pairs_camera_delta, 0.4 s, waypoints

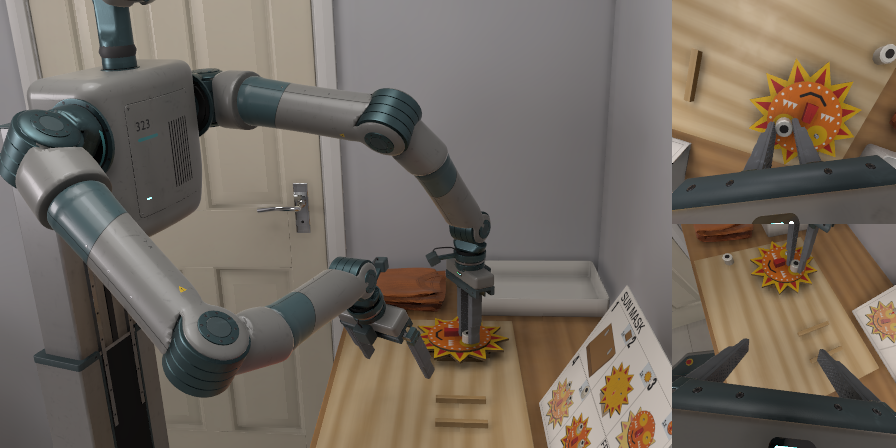R 120 265 1449, 36 66 66, 79 16 -59, 128. L 298 246 1671, 5 94 33, -36 -30 89, 31. Base. Camera 861, -5 -94 -33

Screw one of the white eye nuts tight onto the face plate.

R: position x=+0 y=+0 z=+0 | L: position x=+0 y=+1 z=+0 rotation rx=+3.1 ry=+54.6 rz=+19.3 grip=-8 | base forward=+0 left=+0 turn_left=+0.0
